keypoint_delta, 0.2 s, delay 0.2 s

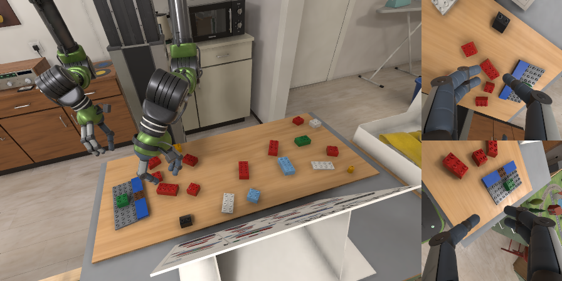R -389 432 506, 31 79 -53, -13 -52 -85, 41, tips 0 -29 144, 12 29 146, -12 29 146. L -166 425 373, 0 100 1, -77 1 -63, 37, tips 0 28 145, 12 -26 146, -12 -26 146. Camera 547, -6 64 76, 100 9 0

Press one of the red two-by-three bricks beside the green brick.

R519506502470507489551486513t500497501i500502501m500503501 L540501502503500497497500504t500500499i500500500m500500500
